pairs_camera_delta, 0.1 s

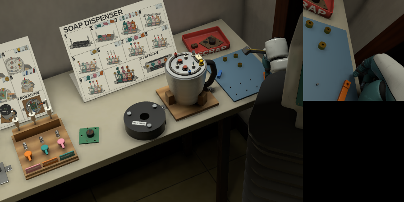R 441 -114 1939, 7 71 70, 13 -71 70, 41, tips 15 8 124, 15 85 126, 6 43 75, -10 41 66, -21 39 60. Base. Camera 2150, -7 -71 -70

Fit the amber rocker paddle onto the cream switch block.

position x=+0 y=+2 z=+2 rotation rx=+0.1 ry=-0.1 rz=-0.3 grip=+1 thumb thumb_x=+0 thumb_y=+0 thumb_z=+0 index index_x=+0 index_y=+0 index_z=+0 middle middle_x=+0 middle_y=+0 middle_z=+0 ring ring_x=+0 ring_y=-1 ring_z=-1 little little_x=+0 little_y=+0 little_z=+0 | base forward=+0 left=+0 turn_left=+0.0
